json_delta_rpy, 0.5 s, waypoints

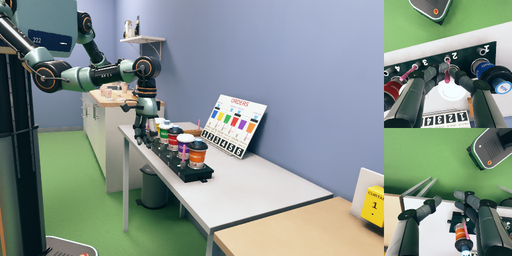R 610 -163 203, 0 0 -100, -78 62 0, 24, tips 0 -21 146, 12 20 146, -12 20 147. L 374 393 168, 0 0 -100, -43 90 0, 1, tips 0 10 146, 12 -6 146, -12 -11 147. Base. Camera 928 -903 459, -21 95 -24, 97 24 7

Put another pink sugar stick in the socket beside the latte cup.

{"right": {"position": {"x": -0.6, "y": 0.0, "z": 0.1}, "rotation": {"roll": -0.2, "pitch": -0.1, "yaw": 0.0}, "thumb": {"thumb_x": 0.0, "thumb_y": -0.1, "thumb_z": 0.0}, "index": {"index_x": 0.0, "index_y": -0.4, "index_z": 0.1}, "middle": {"middle_x": 0.0, "middle_y": -0.1, "middle_z": 0.0}}, "left": {"position": {"x": 3.0, "y": -1.0, "z": -9.2}, "rotation": {"roll": 0.2, "pitch": -0.3, "yaw": -0.6}, "grip": 0.00, "thumb": {"thumb_x": 0.0, "thumb_y": -2.6, "thumb_z": -0.8}, "index": {"index_x": 0.0, "index_y": -0.3, "index_z": -0.1}, "middle": {"middle_x": 0.0, "middle_y": 4.5, "middle_z": -1.5}}, "base": {"forward": 0.2, "left": 0.2, "turn_left": 0.0}}
